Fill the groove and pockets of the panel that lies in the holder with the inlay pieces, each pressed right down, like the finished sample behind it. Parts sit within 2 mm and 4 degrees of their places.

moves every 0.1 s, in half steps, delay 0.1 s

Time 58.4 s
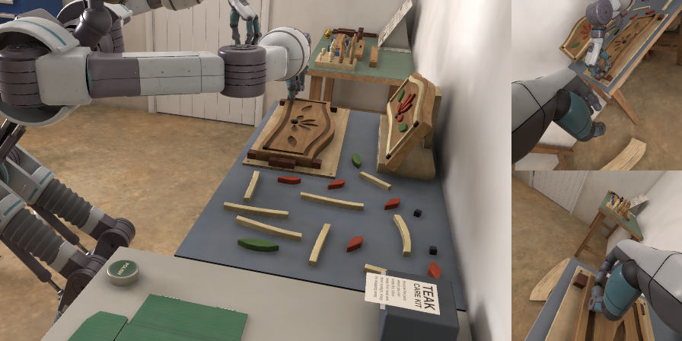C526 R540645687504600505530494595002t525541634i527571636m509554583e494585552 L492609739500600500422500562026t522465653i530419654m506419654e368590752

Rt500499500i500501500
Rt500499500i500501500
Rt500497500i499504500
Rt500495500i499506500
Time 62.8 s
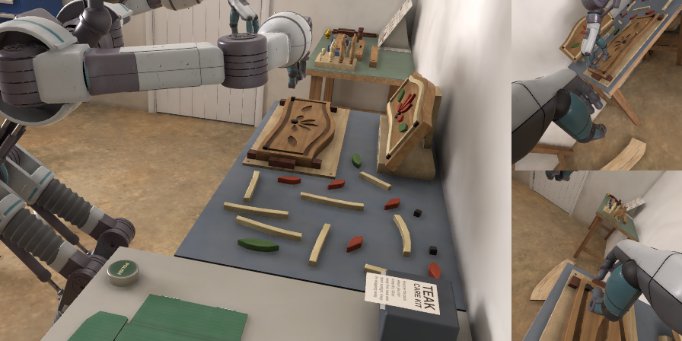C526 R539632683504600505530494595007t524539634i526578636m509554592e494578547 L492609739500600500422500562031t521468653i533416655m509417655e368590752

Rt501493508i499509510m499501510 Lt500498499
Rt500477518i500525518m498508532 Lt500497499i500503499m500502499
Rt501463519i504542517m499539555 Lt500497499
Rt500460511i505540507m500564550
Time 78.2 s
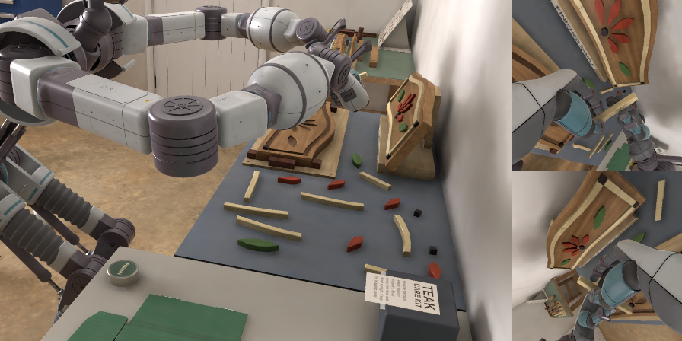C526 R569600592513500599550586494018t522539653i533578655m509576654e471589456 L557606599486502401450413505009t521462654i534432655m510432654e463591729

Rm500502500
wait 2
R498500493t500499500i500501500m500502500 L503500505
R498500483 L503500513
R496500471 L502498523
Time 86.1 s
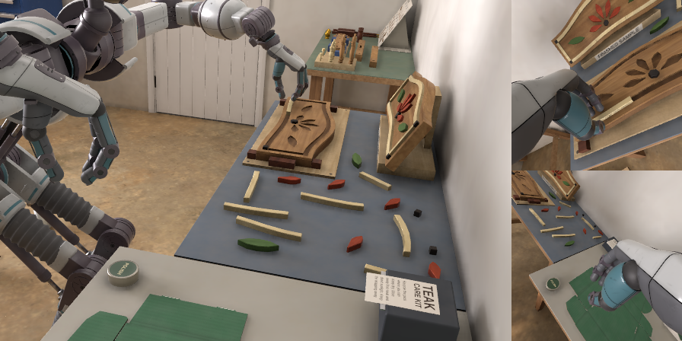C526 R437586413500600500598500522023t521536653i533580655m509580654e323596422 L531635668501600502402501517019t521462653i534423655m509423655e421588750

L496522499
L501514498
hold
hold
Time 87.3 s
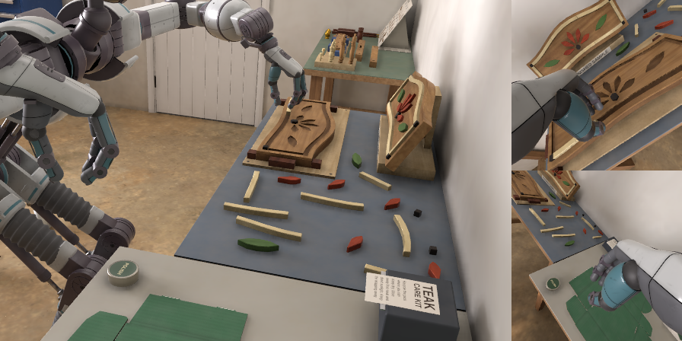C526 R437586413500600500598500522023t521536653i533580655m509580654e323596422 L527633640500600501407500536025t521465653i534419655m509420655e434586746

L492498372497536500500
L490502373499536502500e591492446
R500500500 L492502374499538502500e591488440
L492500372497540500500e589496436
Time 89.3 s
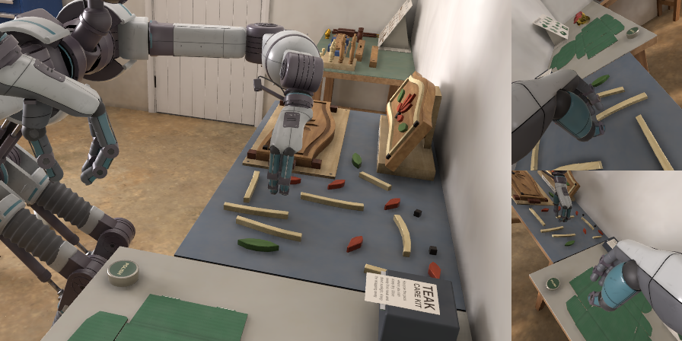C526 R437586413500600500598500522023t521536653i533580655m509580654e324597422 L517636505500600501515499599025t521465653i534419655m509420655e509589644

L501518496e500512497
Le499504504
hold
hold
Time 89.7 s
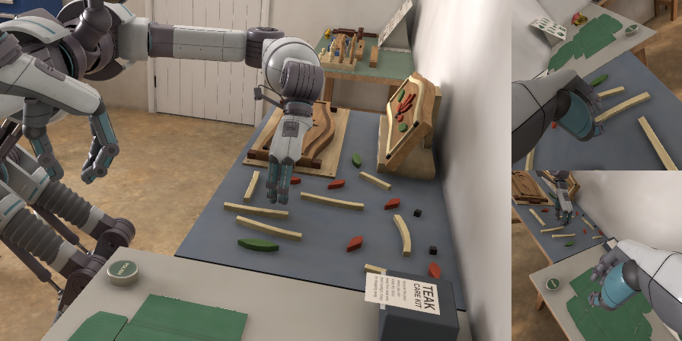C526 R437586414500600500598500522023t521536653i533580655m509580654e324597422 L517639504500600500516500599025t521465653i534419655m509420655e509591641

hold
hold
L486510489499502502500
L474522478t500498500i500501500m500502500
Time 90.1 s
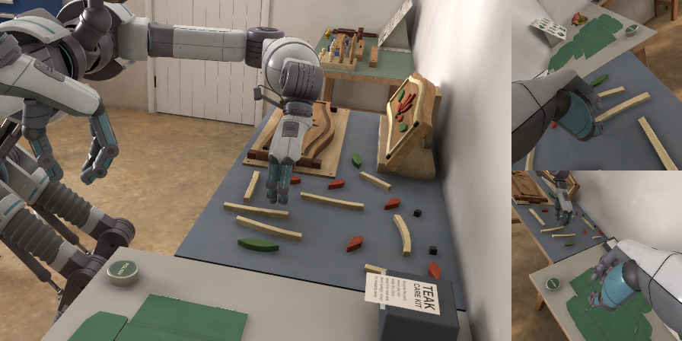C526 R437586413500600500598500522023t521536653i533580655m509580654e323596422 L517639504500600500516500599025t521465653i534419655m509420655e509591641

L477534481m500501500
L489536491t500494499i500502500m500503499
L496532499t500499500i500499500m500501500
L499526502499500502500i500501500e500510500
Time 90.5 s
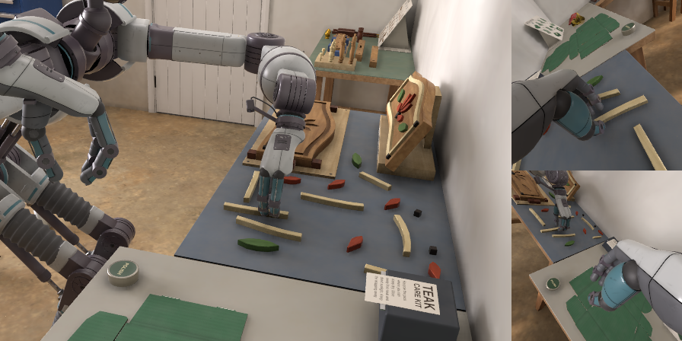C526 R437586413500600500598500522023t521536653i533580655m509580654e323596422 L512646500500600500517500599020t521461653i534420655m509422654e509595638

L502514501i500501500
hold
Lt500498500i500503500m500504500
Lt500496500i500505500m500505500
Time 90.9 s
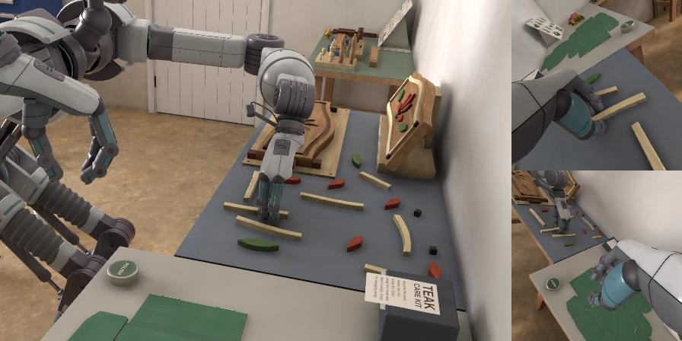C526 R437586413500600500598500522023t521536653i533580655m509580654e324597422 L512648500499600499517501599020t522462653i534421655m509422655e509596639

Lm500505500
Lt500495500i500505500m500505500
Lt500495500i500505500m500505500
Li500505500m500502500
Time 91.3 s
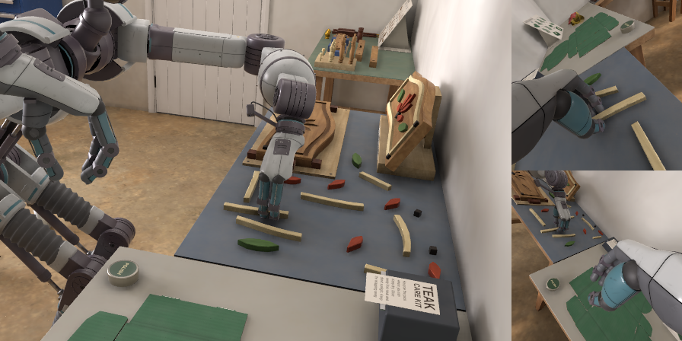C526 R437586414500600500598500522023t521536653i533580655m509580654e324597422 L513648501499600500517501599012t522459654i534427655m509428655e509596639

Lt500498499i500501499
Lt500494498i499501499m500503498
Lt500491497i499502499m499504498
hold
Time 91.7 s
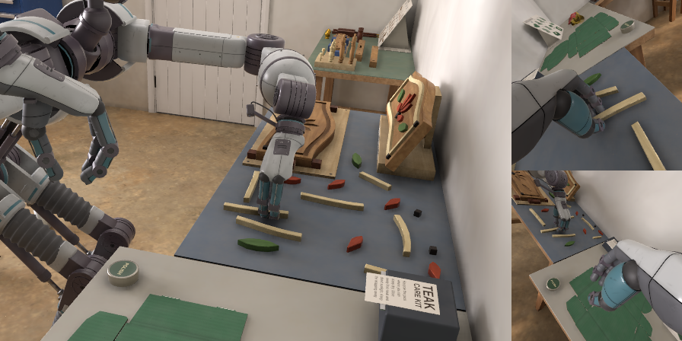C526 R437586414500600500598500522023t521536653i533580655m509580654e324597422 L513648501499600500517501599010t522459654i534428654m509429655e509596639

Li500503499
L500500500
hold
hold
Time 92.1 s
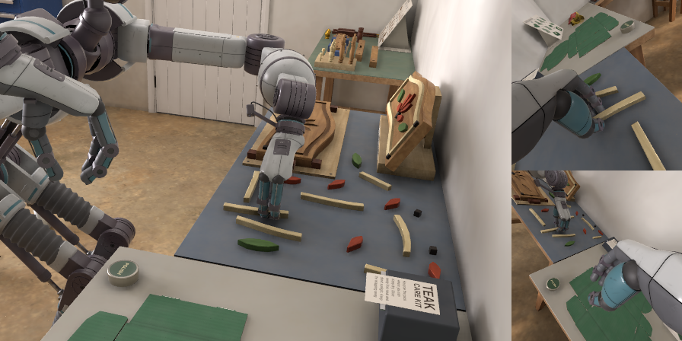C526 R437586413500600500598500522023t521536653i533580655m509580654e324597422 L513648501499600499517501599009t522458653i534428654m509429655e509596639

L500494500
L500486500
L501476498
L500466500
L500446516500496500500
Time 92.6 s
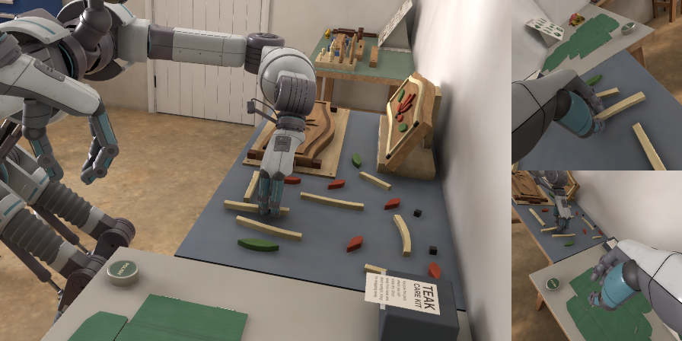C526 R437586413500600500598500522023t521536653i533580655m509580654e324597422 L513646500499600499517501599009t522458653i534428654m509429655e509595639

L505432538500488500500e500452538
L510446573500480500500e494454580
L512472605500472500500e485470612
L515492621500468500500e478482622
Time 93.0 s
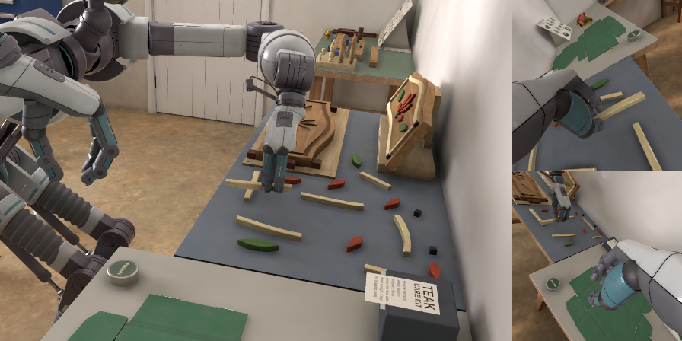C526 R437586413500600501598500522023t521536653i533580655m509580654e324597422 L514634509500600499508501600009t522458653i534428654m509429655e509587648

L516498622501464498500e471482621
L516500619501462498500e463482620
L514500618501460498500e459488613
L513498619503458500500e454488607
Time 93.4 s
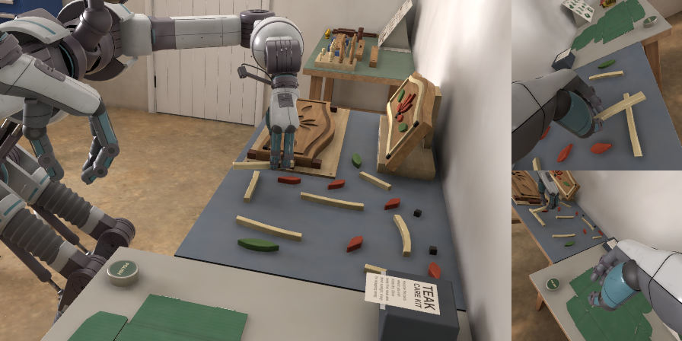C526 R437586414500600500598500522023t521536653i533580655m509580654e324597422 L517633535501600499481501598009t522458653i534428654m509429655e502583675

L515500621503456500500e448488605
L515500621501456498500e442488602
L513502619501456498500
L514500618503454500500
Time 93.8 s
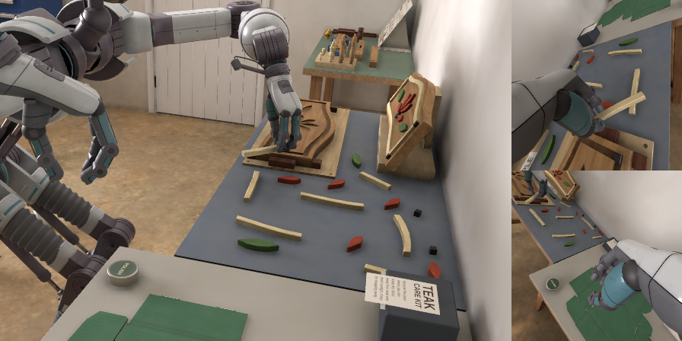C526 R437586413500600500598500522023t521536653i533580655m509580654e323597422 L520633561502600500450501587009t522458653i534428654m509429655e491581699

L516498619503454500500e437500580
L516500619503456500500e435496573
L516500619503456500500e433494569
L516500619504458501500
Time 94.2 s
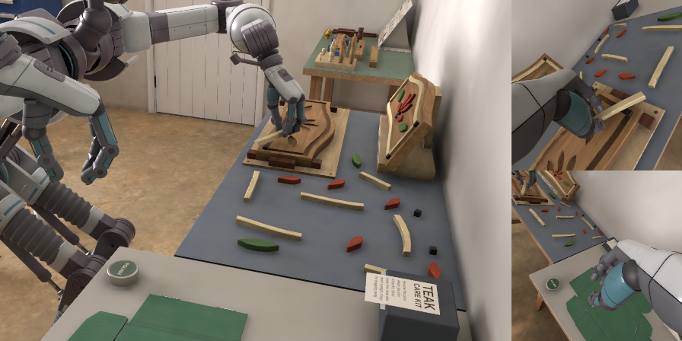C526 R437586413500600501598500522023t521536653i533580655m509580654e324597422 L524633587502600501424501565009t522458653i534428654m509429655e476581717

L516500619506460499500
L518500620504462498500
L516502619503466500500e427506554
Re500498497 L514502612504470501500e433498544
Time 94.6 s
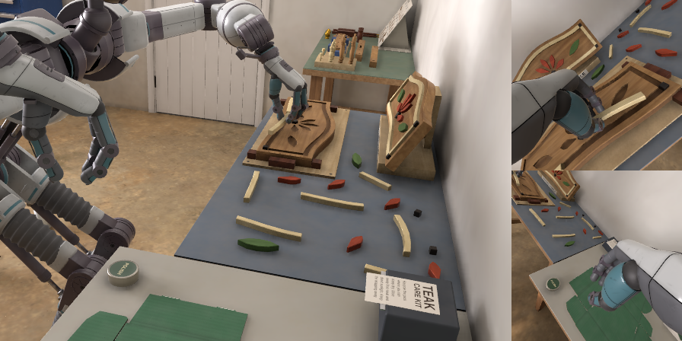C526 R437586413500600501598500522023t521536653i533580655m509580654e323597422 L527633614502600503408501539009t522458653i534428654m509429655e460583731

L514504600504474501500
L511506569503484500500
L505512541502492501500
L503506515
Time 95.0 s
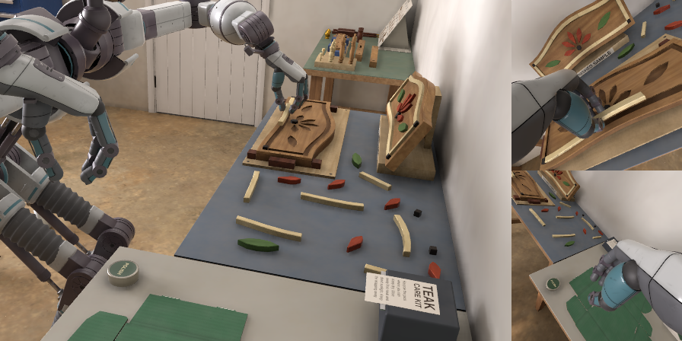C526 R437586414500600500598500522023t521536653i533580655m509580654e323596422 L530634634501600505402500521009t522458653i534428654m509429655e447584740

L502504504
L500500500503500500500i499504499
L500500500
hold
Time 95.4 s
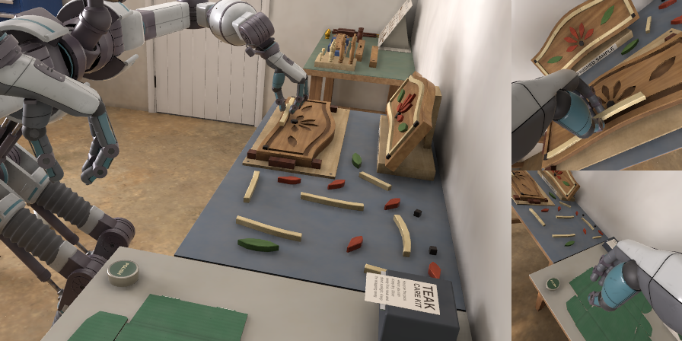C526 R437586413500600500598500522023t521536653i533580655m509580654e323597422 L530635637501600505402500520009t522458653i534428654m509429655e446584740

hold
hold
L500504500497504497500
L499506502495508493500
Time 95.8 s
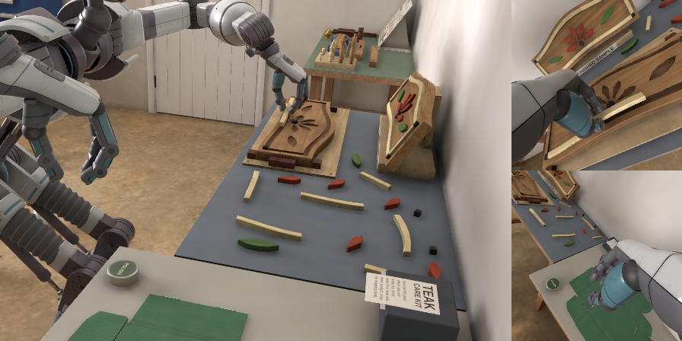C526 R437586413500600500598500522023t521536653i533580655m509580654e323596422 L530635637501600506402500520009t522458653i534428655m509429655e446584740

L499508502
L499510502
L500512500498500499500
L500510500
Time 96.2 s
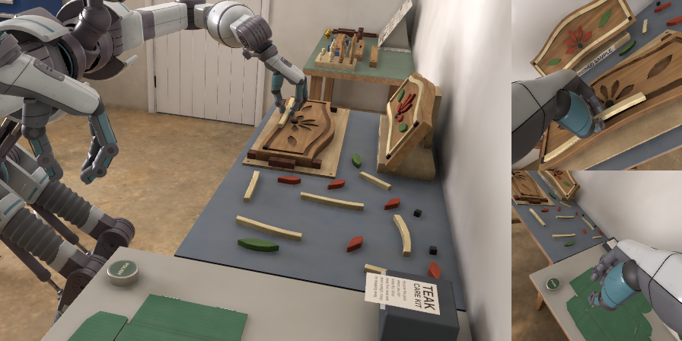C526 R437586413500600500598500522023t521536653i533580655m509580654e323596422 L530637637504600504403503523009t522458653i534428655m509429655e443585742

L500506500
L500506500
L502506501
L502504504
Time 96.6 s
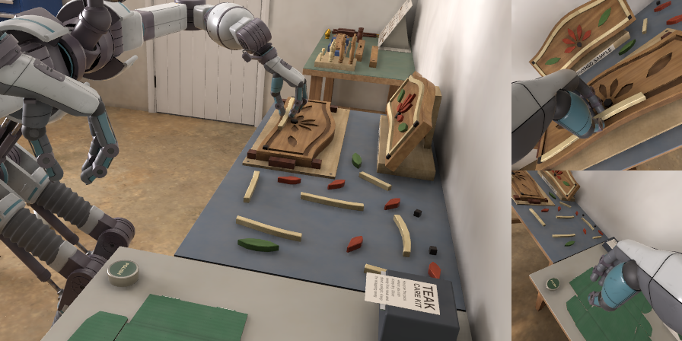C526 R437586413500600500598500522023t521536653i533580655m509580654e323596422 L530639637505600503403504523009t522458653i534428655m509429655e443586742

hold
hold
hold
Lt500496499i500502499m500502499
Lt501500500i500501500m500501500
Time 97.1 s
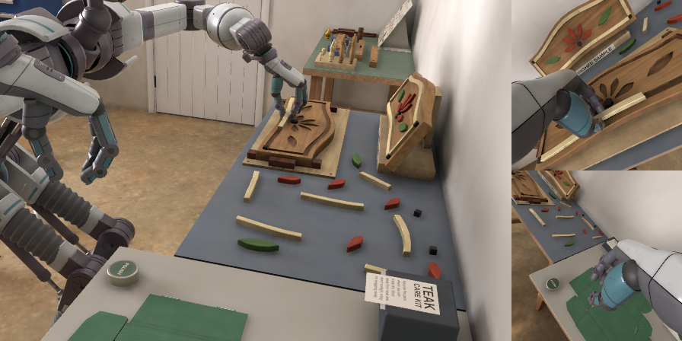C526 R437586413500600500598500522023t521536653i533580655m509580654e323596422 L530639637505600503403504523009t522458653i534428655m509429655e442586742

Lt500501500i500499500m500499500
hold
Lt500501500i500498500m500498500
Lm500498500
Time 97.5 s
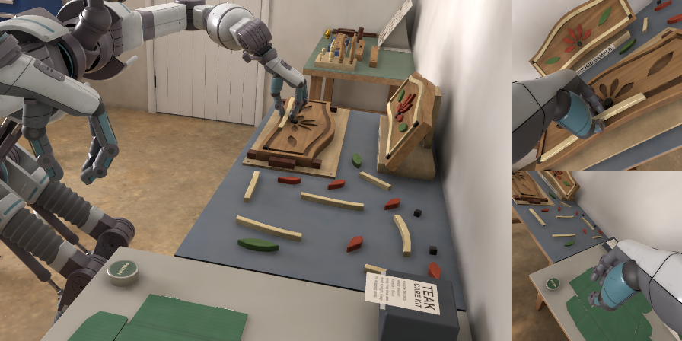C526 R437586413500600500598500522023t521536653i533580655m509580654e323596422 L530639637505600503403504523012t522460653i534427655m509428655e442586742

Lt500503500i500497500m500497500
Lt500502500i500497500m500496500
L500502500t500501500i500497500
hold
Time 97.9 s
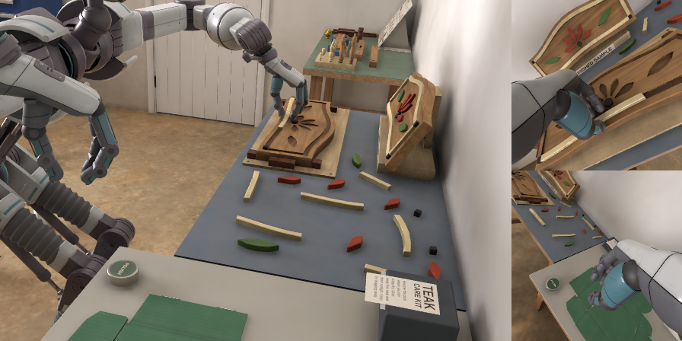C526 R437586413500600500598500522023t521536653i533580655m509580654e323596422 L530639637505600503403504523018t522462653i534424655m509424655e442586742

L500492500499500502500
L500474500497498503500
L488472490496496505500
L462486471496494507500
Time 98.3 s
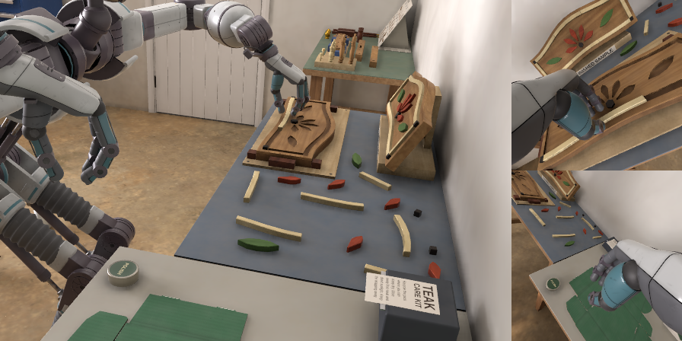C526 R437586413500600500598500522023t521536653i533580655m509580654e323596422 L530636637503600502402503522019t522462653i534423655m509423655e442586742

L457506467496496507500
L476522483497498503500
L495522496
L500512500
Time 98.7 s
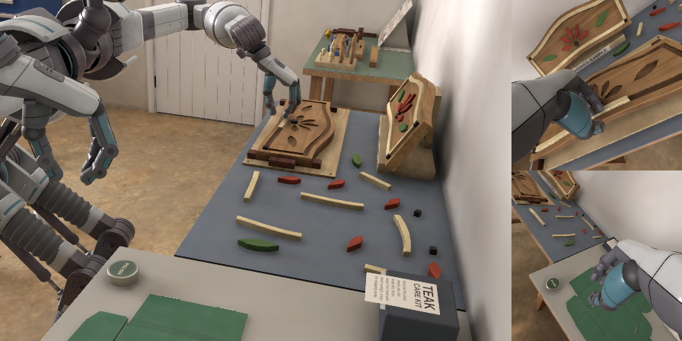C526 R437586413500600500598500522023t521536653i533580655m509580654e323596422 L523638632500600500402500519019t522462653i534423655m509423655e444586741

hold
hold
L498492499t500503500i500496500m501496500e502492501
Re500500500 L498478490i500495500e511484493
L490472456i500497500m500497500e539486478
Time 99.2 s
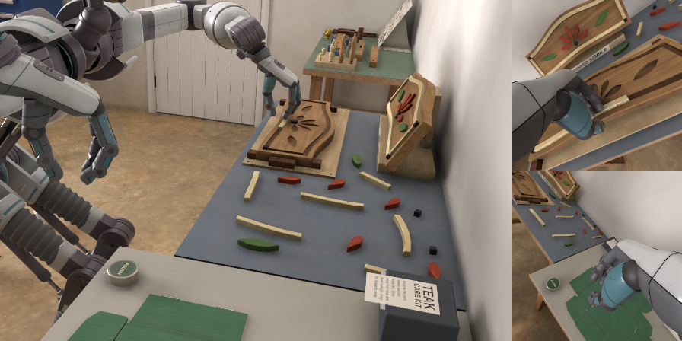C526 R437586414500600500598500522023t521536653i533580655m509580654e324597422 L523637632500600499402500519019t522462653i534422655m509422655e444586741

L481476419e570484459
L474492393e595484438
L473494382e605482423
L471500381e606484411
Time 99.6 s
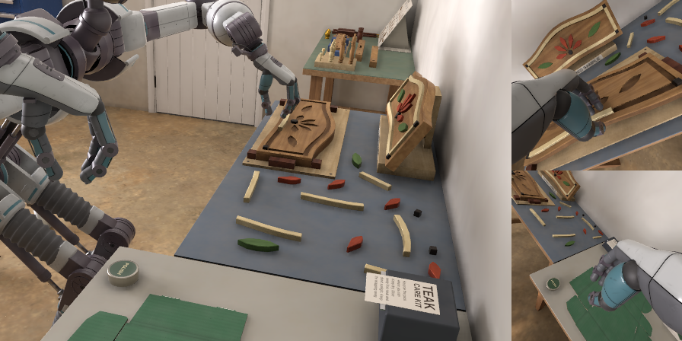C526 R437586414500600500598500522023t521536653i533580655m509580654e324597422 L519633617500600499402500519025t521465653i534419655m509419655e457582733

L471500381e604488404
L471500381500502500500e599486395
L471500381e593484387
L470500382e585488384
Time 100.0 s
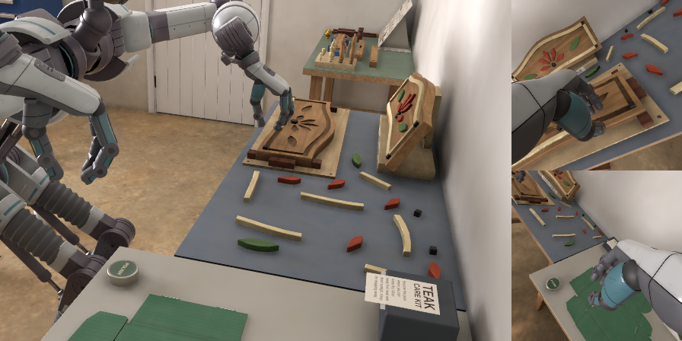C526 R437586414500600500598500522023t521536653i533580655m509580654e324597422 L513633591500600500402500520025t521465653i534419655m509419655e480579713

L468500381e578488373
L468500381e570488371
L470500382e559488368
L470500382e551494369
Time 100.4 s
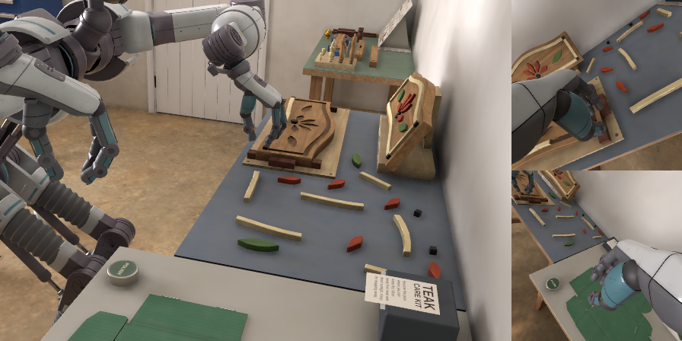C526 R437586413500600500598500522023t521536653i533580655m509580654e324596422 L506633565500600500402500520025t521465653i534419655m509419655e497576686

L470502382e541494368
L474510390e530500372
L477518406e521504393
L483530442
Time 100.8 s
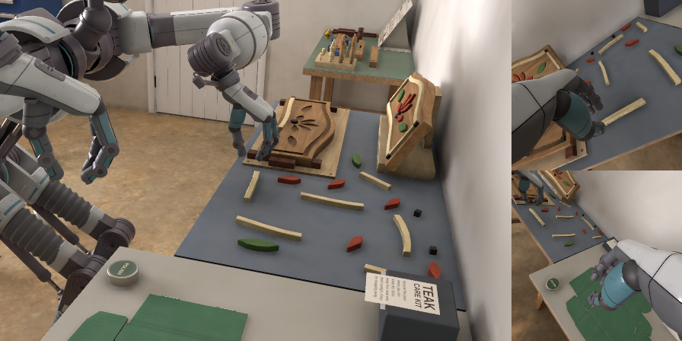C526 R437586413500600500598500522023t521536653i533580655m509580654e323596422 L500633540500600500402500520025t521465653i534419655m509419655e507575657

L495526475
L498518496
hold
L500500500
